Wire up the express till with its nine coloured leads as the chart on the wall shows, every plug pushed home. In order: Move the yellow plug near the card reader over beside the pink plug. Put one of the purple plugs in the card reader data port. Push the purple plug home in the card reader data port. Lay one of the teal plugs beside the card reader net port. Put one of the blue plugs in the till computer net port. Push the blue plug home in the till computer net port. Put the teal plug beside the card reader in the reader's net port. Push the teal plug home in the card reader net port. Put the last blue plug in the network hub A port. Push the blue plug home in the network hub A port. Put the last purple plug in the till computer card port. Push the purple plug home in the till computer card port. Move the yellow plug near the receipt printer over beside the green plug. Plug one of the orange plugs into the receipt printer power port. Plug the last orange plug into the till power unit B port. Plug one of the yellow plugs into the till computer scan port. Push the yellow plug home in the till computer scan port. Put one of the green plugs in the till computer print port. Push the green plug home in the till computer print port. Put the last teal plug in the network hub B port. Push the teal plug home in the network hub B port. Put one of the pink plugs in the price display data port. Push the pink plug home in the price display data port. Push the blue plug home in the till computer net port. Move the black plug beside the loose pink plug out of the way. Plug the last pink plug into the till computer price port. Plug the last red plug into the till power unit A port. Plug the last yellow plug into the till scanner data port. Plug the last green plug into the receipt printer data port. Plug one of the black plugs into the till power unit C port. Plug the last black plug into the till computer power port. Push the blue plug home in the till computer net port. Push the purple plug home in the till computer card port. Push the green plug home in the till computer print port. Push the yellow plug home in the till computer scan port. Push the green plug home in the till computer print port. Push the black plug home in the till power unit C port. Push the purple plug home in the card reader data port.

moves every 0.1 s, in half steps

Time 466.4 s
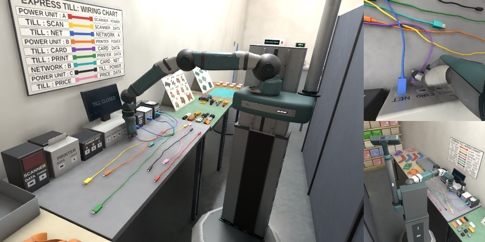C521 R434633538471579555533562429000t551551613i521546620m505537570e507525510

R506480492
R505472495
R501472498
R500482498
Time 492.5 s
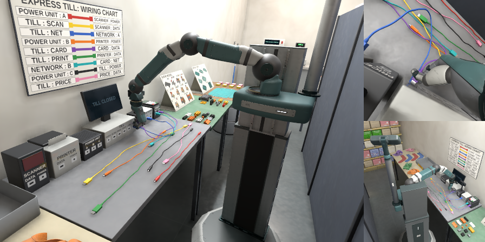C521 R439622543449580532567560458000t550552614i521544620m505537570e511508515

Rt491502502i501508504
Rt491498503i501507503
hold
hold
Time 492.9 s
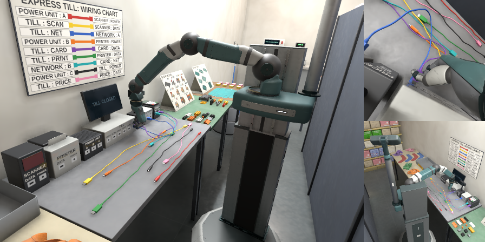C521 R439621543449580532567560458000t549550615i521551623m505537570e511507515

hold
hold
R500502500500502498500t492507499i500493496
Rt491511497i500492496
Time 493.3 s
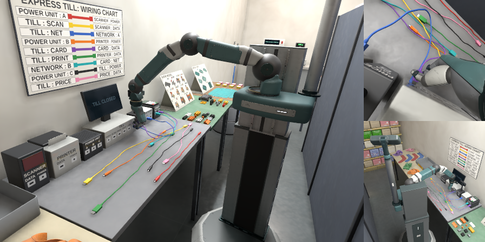C521 R439622543450580532568560457000t549550615i521549622m505537570e511508515

Rt490512497
Rt492507499i500498499
Ri500502501
Rt491505500i501505503
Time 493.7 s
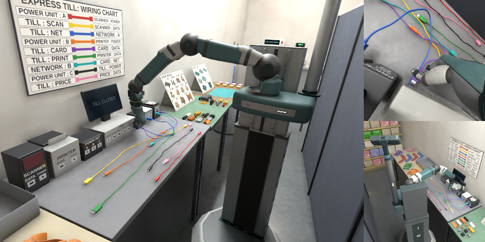C521 R439622543450580532568560457000t551552615i521545620m505537570e511508515

Rt492504500i500500499
Rt493502501
Rt494500502
Rt494498502
